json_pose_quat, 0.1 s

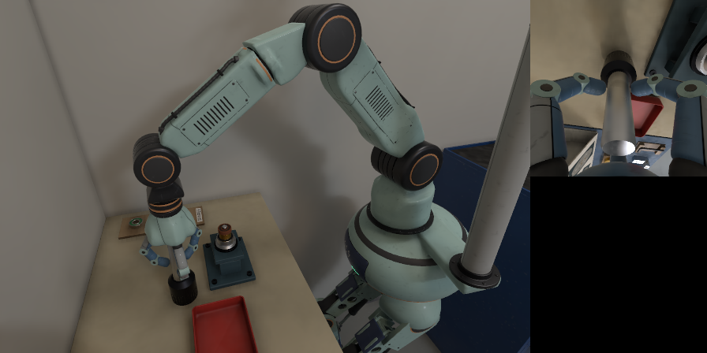R 516 118 95, 0 0 -100, -99 15 0, 34, tips 0 -26 133, 21 13 133, -22 12 133. Base. Camera 395 576 570, -12 -85 -51, -99 14 0
{"arm": {"position": [0.516, 0.118, 0.095], "rotation": [0.000, -0.652, 0.758, 0.000], "gripper": 0.034, "thumb": [0.000, -0.026, 0.133], "index": [0.021, 0.013, 0.133], "middle": [-0.022, 0.012, 0.133]}, "base": [0.000, 0.000, 0.000]}

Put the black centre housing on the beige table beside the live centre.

{"arm": {"position": [0.516, 0.118, 0.121], "gripper": 0.048, "thumb": [0.000, -0.032, 0.133], "index": [0.028, 0.017, 0.133], "middle": [-0.028, 0.016, 0.133]}}
